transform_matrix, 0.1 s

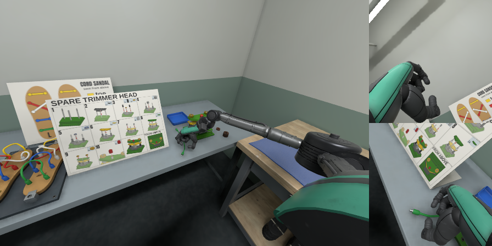R 527 -265 26, -13 17 -98, 79 61 0, 14, tips 17 26 107, 17 68 108, 7 43 74, -10 40 66, -21 39 60. L 479 233 598, 76 0 -65, -65 0 -76, 15, tips 17 -26 106, 17 -68 108, 7 -43 74, -10 -40 66, -21 -39 59. Base. Head -27 28. Camera 135 -41 472, 73 -40 -55, -44 -89 5
right matrix: -0.594 0.794 -0.131 0.527 0.777 0.608 0.165 -0.265 0.211 -0.004 -0.978 0.026; gripper: 0.014; thumb: 0.017 0.026 0.107; index: 0.017 0.068 0.108; middle: 0.007 0.043 0.074; ring: -0.010 0.040 0.066; little: -0.021 0.039 0.060
left matrix: -0.003 -0.652 0.758 0.479 -1.000 0.001 -0.003 0.233 0.001 -0.758 -0.652 0.598; gripper: 0.015; thumb: 0.017 -0.026 0.106; index: 0.017 -0.068 0.108; middle: 0.007 -0.043 0.074; ring: -0.010 -0.040 0.066; little: -0.021 -0.039 0.059
base: 0.000 0.000 0.000
head: -0.463 0.482

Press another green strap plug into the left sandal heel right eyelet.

right matrix: -0.633 0.761 -0.140 0.520 0.745 0.649 0.158 -0.258 0.211 -0.004 -0.978 0.011; gripper: 0.006; thumb: 0.018 0.034 0.104; index: 0.018 0.060 0.105; middle: 0.007 0.043 0.072; ring: -0.010 0.040 0.064; little: -0.021 0.040 0.058
left matrix: -0.002 -0.652 0.758 0.479 -1.000 0.001 -0.003 0.233 0.001 -0.758 -0.652 0.598; thumb: 0.017 -0.026 0.107
